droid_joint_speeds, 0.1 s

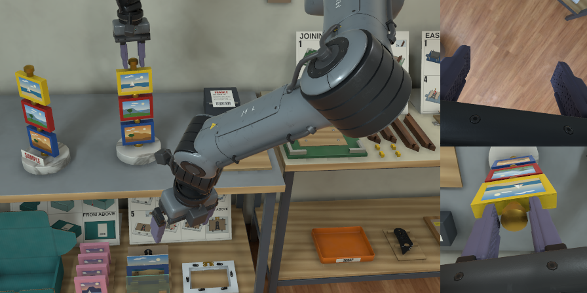R joints 95 22 -130 83 -53 9 -142, 530 -181 315, 0 0 -100, 91 42 0, 36. L joints -21 83 -27 117 -30 -14 -130, 287 374 243, 22 -27 -94, -78 -62 0, 94. Torso joints 711. Base. Camera 140 1102 953, 8 -82 -57, -99 -13 4

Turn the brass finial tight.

[0.00, 0.00, 0.00, 0.00, 0.01, 0.00, -0.02, 0.62, 0.00, 0.00, 0.00, 0.00, 0.00, 0.00, 0.00, 0.00, 0.000, 0.000, 0.000, 0.00]
